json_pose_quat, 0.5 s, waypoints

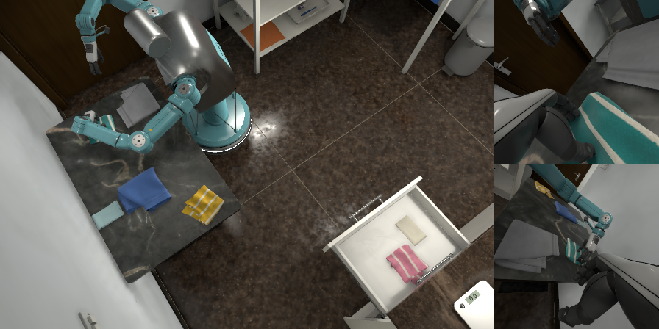R 491 -158 883, 0 0 -100, 47 88 0, 56, tips 15 12 125, 21 82 125, 4 82 125. L 620 82 767, 1 0 -100, 11 99 0, 56, tips 15 -11 124, 21 -81 125, 4 -82 125. Base. Camera 242 1205 2409, -13 -35 -93, -91 41 -3
{"right": {"position": [0.491, -0.158, 0.883], "rotation": [0.001, -0.243, -0.970, -0.001], "gripper": 0.056, "thumb": [0.015, 0.012, 0.125], "index": [0.021, 0.082, 0.125], "middle": [0.004, 0.082, 0.125]}, "left": {"position": [0.620, 0.082, 0.767], "rotation": [0.004, 0.053, 0.999, 0.001], "gripper": 0.056, "thumb": [0.015, -0.011, 0.124], "index": [0.021, -0.081, 0.125], "middle": [0.004, -0.082, 0.125]}, "base": [0.000, 0.000, 0.000]}

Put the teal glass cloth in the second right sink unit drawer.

{"right": {"position": [0.491, -0.157, 0.882], "thumb": [0.015, 0.011, 0.125], "index": [0.021, 0.081, 0.125]}, "left": {"position": [0.621, 0.083, 0.760], "rotation": [0.000, 0.051, 0.999, 0.000], "gripper": 0.045, "thumb": [0.015, -0.017, 0.124], "index": [0.021, -0.076, 0.126], "middle": [0.004, -0.077, 0.125]}}
